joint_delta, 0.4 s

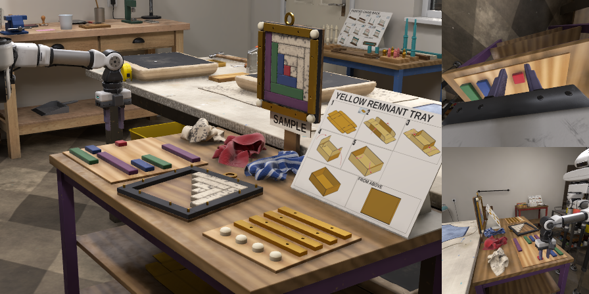R joints -74 93 98 82 85 82 82, 734 319 65, 0 0 -100, 100 -1 0, 38. Torso joints 637. Base. Camera -234 -1726 642, 54 79 -28, 83 -57 0

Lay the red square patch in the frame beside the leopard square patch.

R502499503529504494469500
